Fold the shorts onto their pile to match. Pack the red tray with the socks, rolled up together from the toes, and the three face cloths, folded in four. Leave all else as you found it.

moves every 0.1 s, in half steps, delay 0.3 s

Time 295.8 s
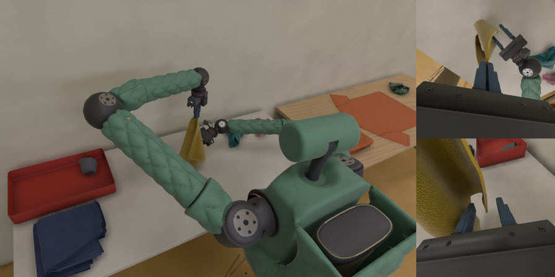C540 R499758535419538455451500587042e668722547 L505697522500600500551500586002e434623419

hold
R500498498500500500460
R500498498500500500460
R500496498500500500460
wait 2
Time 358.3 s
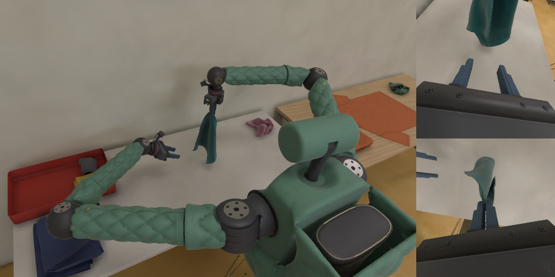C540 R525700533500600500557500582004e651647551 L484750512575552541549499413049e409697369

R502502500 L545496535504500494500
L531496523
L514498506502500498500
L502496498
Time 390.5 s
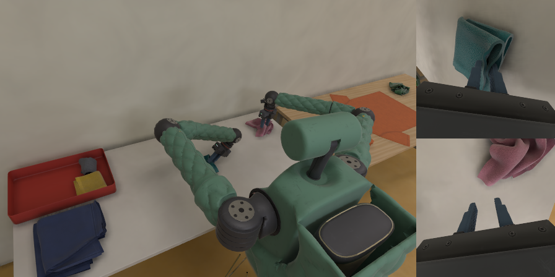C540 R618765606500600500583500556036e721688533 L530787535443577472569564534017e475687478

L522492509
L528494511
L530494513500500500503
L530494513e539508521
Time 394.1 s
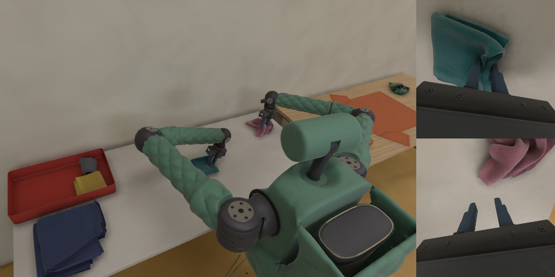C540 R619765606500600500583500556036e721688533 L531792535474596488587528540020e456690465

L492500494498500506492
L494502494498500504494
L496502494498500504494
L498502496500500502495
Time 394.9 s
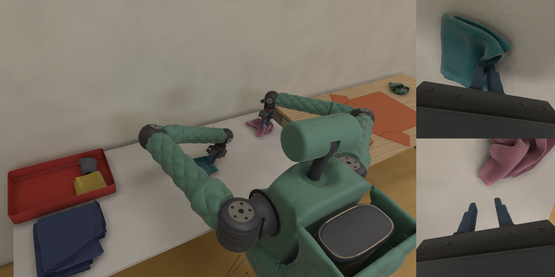C540 R618765606500600500583500556036e721689534 L529791534465592484584538539009e460689467

L494486496
L490468494
L488456494e498478500
L490456494
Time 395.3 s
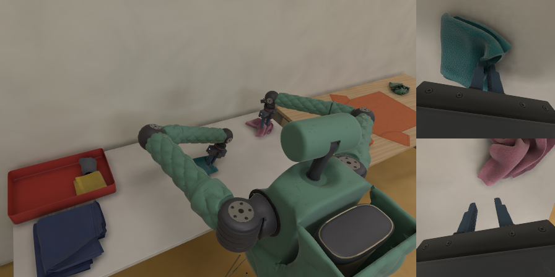C540 R618765606500600500583500556036e721688533 L529791534466593484584537539009e459689467

L494468496
L498486496
hold
hold
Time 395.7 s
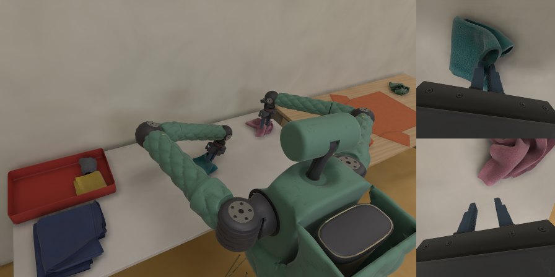C540 R618765606500600500583500556036e722688533 L527784534466593484584537539009e457684466

hold
L488464492502500498500
L476430487502500496500
L468414485504500494500
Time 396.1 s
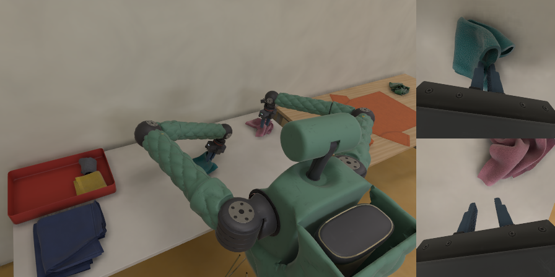C540 R618765606500600500583500556036e722688533 L527783533466593484584537539009e457683465

L466418483504498492500e469462469
L460422483502498492500
L460430483502500494500
L458440481502500494500
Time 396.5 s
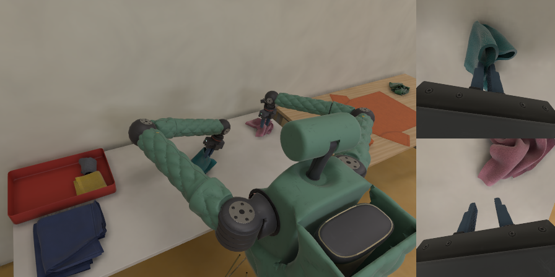C540 R618765605500600500583500556036e722688533 L523772532468594486585535539009e451677460

L455448479502500494500
L449456477
L451464479500498498500e477486469
L468476485
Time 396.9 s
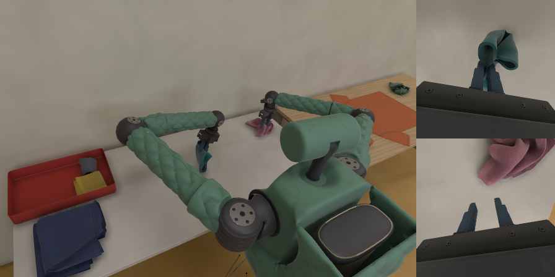C540 R618765606500600500583500556036e722689533 L515758529473596488587530540009e442669451

hold
R500498498
L500498498
hold
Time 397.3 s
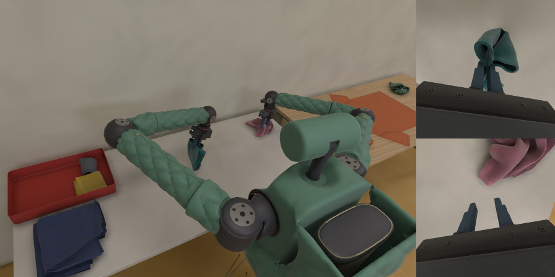C540 R618765605500600500583500556036e722688533 L506750525475596488587527541008e435665442

hold
hold
hold
hold
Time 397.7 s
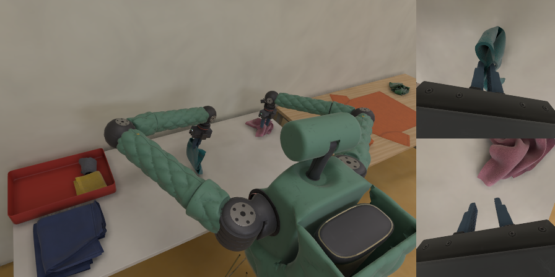C540 R618765606500600500583500556036e721688533 L506750525475596488587528541008e435665442

hold
hold
hold
hold
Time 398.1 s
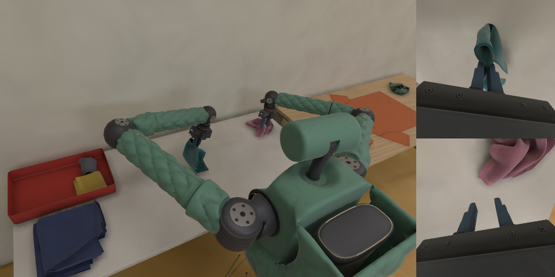C540 R618765606500600500583500556036e721688533 L506750525475596488587528541008e435665442

hold
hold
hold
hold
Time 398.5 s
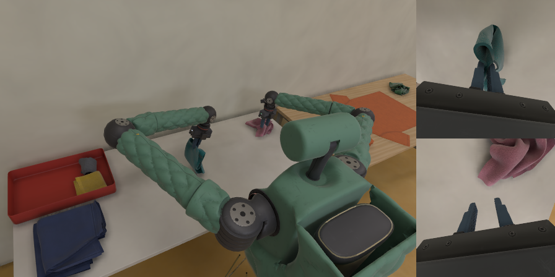C540 R618765606500600500583500556036e722688533 L506750525475596488587528541008e435665442

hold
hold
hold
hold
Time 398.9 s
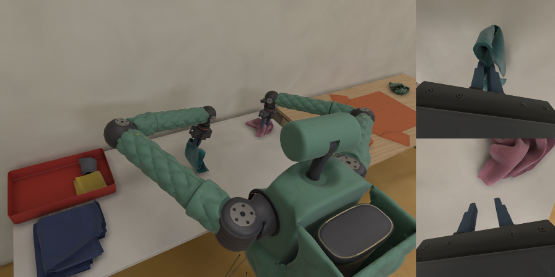C540 R618765606500600500583500556036e722688533 L506750525475596488587528541008e435665442

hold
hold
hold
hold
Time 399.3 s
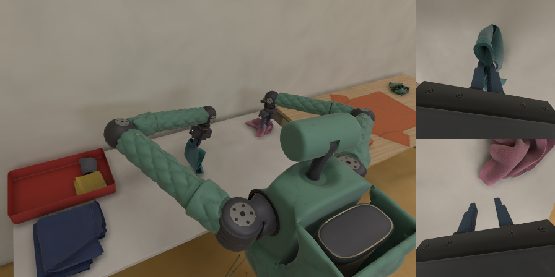C540 R618765606500600500583500556036e722688533 L506750525475596488587528541008e435665442

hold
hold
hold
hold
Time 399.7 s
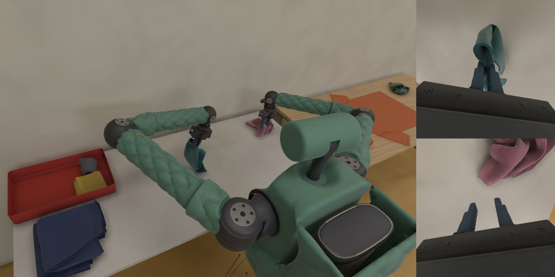C540 R618765606500600500583500556036e722688533 L506750525475596488587528541008e435665442

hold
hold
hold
L498508498506500488500
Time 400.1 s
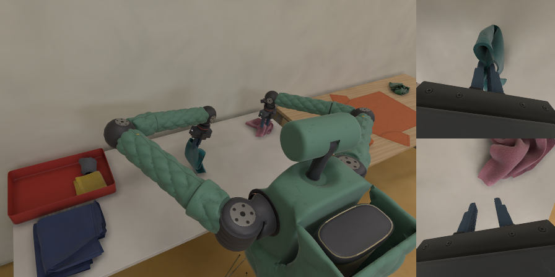C540 R618765606500600500583500556036e722688533 L506750525475596488587528541008e435665442

L498518496513500476500
L494524494517500468500
L494522494517498468500
L494524494517498468500
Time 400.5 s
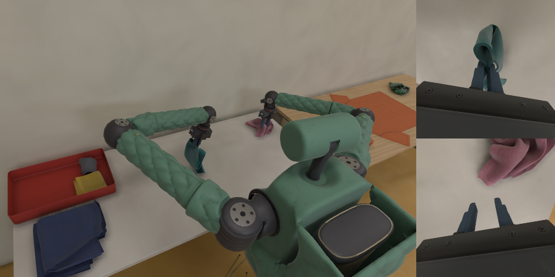C540 R618765606500600500583500556036e721688533 L506751525478597489587525542008e434666441

L494526494517500468500
L492528494515500468500e471552447
L490526492515498468500e473550445
L480528485517498468500e470556431
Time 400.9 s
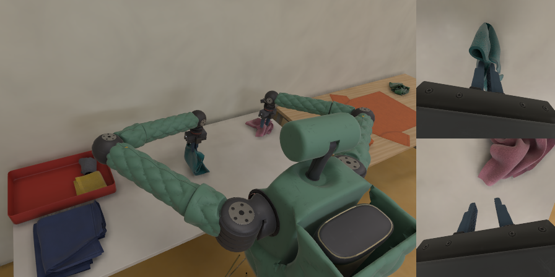C540 R618765605500600500583500556036e722688533 L505756524496600498590504544008e426676429

L469528479519498466500e470558421
L459530475517498466500e470560411
L455532473517498468500e476558413
L455538473515498472500
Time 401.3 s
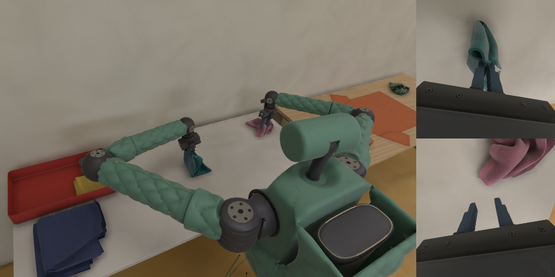C540 R618765606500600500583500556036e722689533 L502763523521597510587477543008e419686415

L461540475513498478500
L467544477510498482500
L472544481508496482500
L478542485508496484500
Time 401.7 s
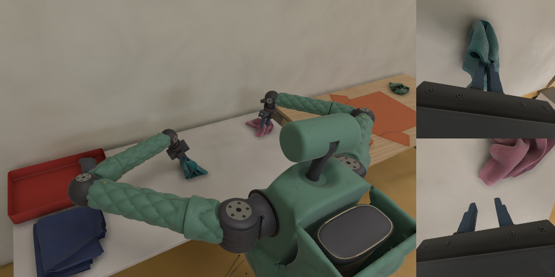C540 R618765605500600500583500556036e722688533 L493770518541589521579453540008e413696396

L484544490506498488500
L490544492506498490500e506534494
L494540496506498488500e506532496
L498524496
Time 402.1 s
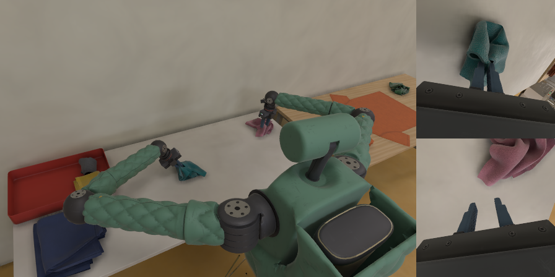C540 R618765606500600500583500556036e722689533 L487780515551581528571442539007e412704385

L498508496
hold
hold
hold
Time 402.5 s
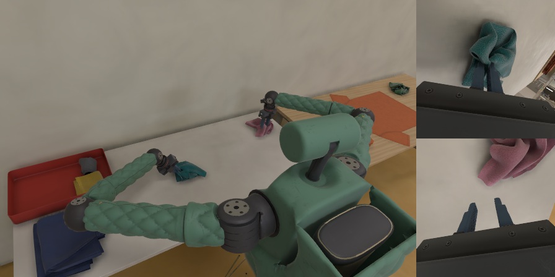C540 R618765606500600500583500556036e721689533 L486788514556577531567436537007e412709383

hold
hold
R482490482500494500500 L502496500502498500510
R467486465500490500500 L504496500
R459482457500488500500 L504496500500500500500
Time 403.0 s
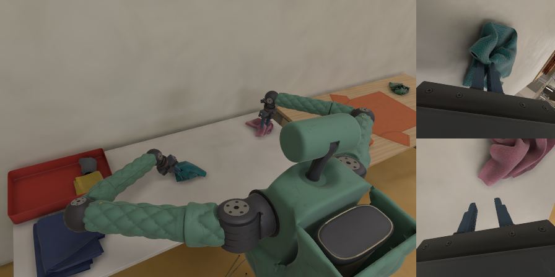C540 R618765606500600500583500556036e721689533 L486788514556577531567436537007e412709382

R459484457500488500500 L504496500500500500515
R461486459500488500500 L506492500
R459486457500488500500 L504490500
R461486457500488500500 L492490494
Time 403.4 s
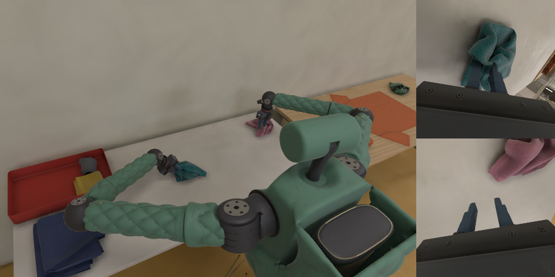C540 R612763599500600500579500561036e720689534 L487788514556577531567436538027e412709383

R459488457500488500500e470500517 L478492485
R459488457500488500500e465498519 L470494481
R457488457500488500500e465498519 L470494481500500500503
R459492457498488500500 L471496479
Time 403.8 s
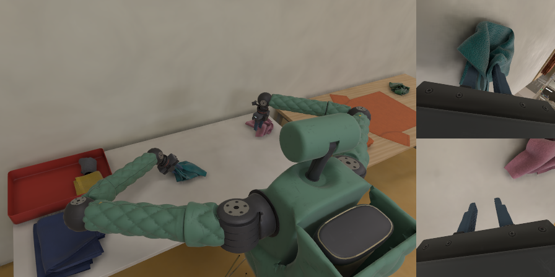C540 R604761591500600500573500568036e718689536 L486786514556577532567436538028e412709383

R459492459500488500500 L472490481502502500505
R459492457500488500500 L478478483508510502500
R459492457500488500500 L484462486514518506503
R459494457500488500500 L488454486518522508500
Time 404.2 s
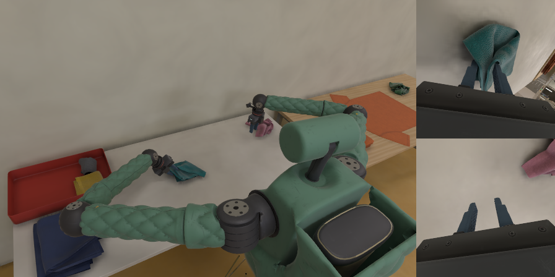C540 R595760583500600500567500574036e714688538 L480786510556577532567436538033e411708377

R459496457500488500500 L490454486518524508500
R461498457500486500500e460504519 L488458486518522506500e498490492
R459498457500484500500e456504519 L486458486518522506504
R457498457500484500500e456504519 L486462484518522506500
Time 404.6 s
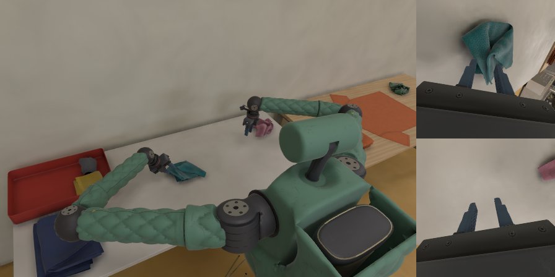C540 R586759574500600500560499580036e708689541 L476779507557576532573436522036e410706372

R457500457500484500500e458510517 L486464484518524508500
R457500457500482502500e456508517 L486464484522526509500
R459500457498482500500e456508517 L486466486526526511504
R457502455498484500500e448508519 L484472482526526511500
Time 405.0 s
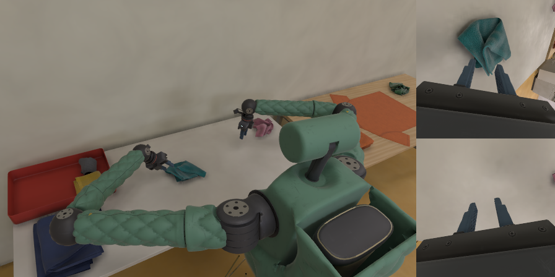C540 R577759566501600501551499586036e702689544 L473771505558574533579438501040e409704367

R455500457500484500500 L484468484526526511500
R457502457500484500500 L484470484526528509500
R459504457500484500500 L482468486528528509503
R457506457500482502500 L482472484528528511500
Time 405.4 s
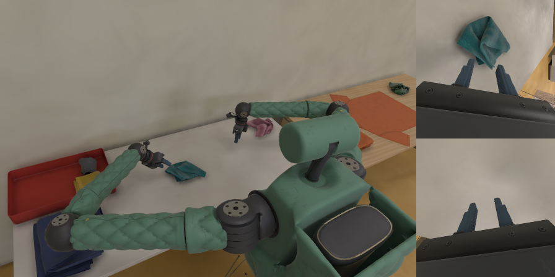C540 R568760557500600500540500592036e694690547 L470764501559573535581446476044e409702361

R457506457500482502500 L482472484526526511500e500496486
R459504457500484500500 L482474484526526511500
R459506459500484500500 L480474485526526511500
R457510457500484500500 L478478483526528511500
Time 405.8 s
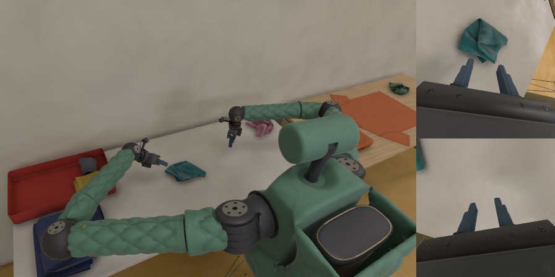C540 R558761548500600500528500596036e685691549 L466759498561570537576459450047e409703355

R457508459500484500500e442508511 L478478483526526509503
R455510457500482500500 L478478481528528509500
R457508457500484502500 L478480481526526511500
R455510455500484502500 L476480483526526511500
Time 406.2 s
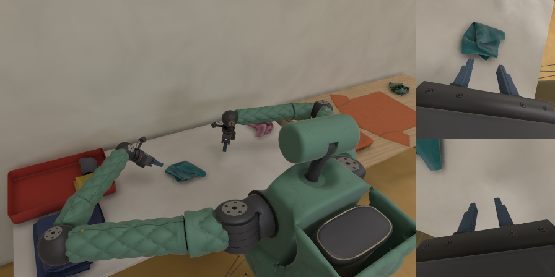C540 R549763539501600500517500599036e675693552 L461754495564568537567476430047e409701350

R459510459500484500500 L478484483526526511500
R475506473 L486490490516516506500
R492500490500496500500 L496494496506506502500
hold
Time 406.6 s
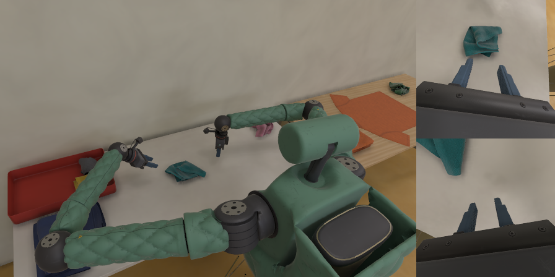C540 R539766530500600500505500600036e664695553 L455751492566565538553495415050e410701345

hold
hold
hold
R502498500 L504496498
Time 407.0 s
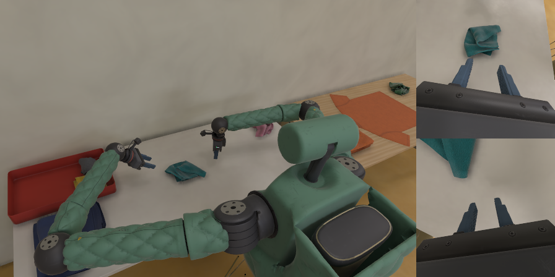C540 R536766528501600500501500600036e659696554 L454750491567564537549500413050e410702344

R504498500 L506494500
hold
hold
hold
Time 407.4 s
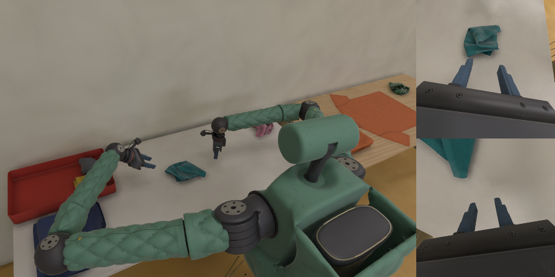C540 R536766528501600500501500600036e659696554 L454750491567564537549500413050e410702344

R483522472502486502500
R461544443506470502500e436520500
R454554433508464502500
R456546441510464502500
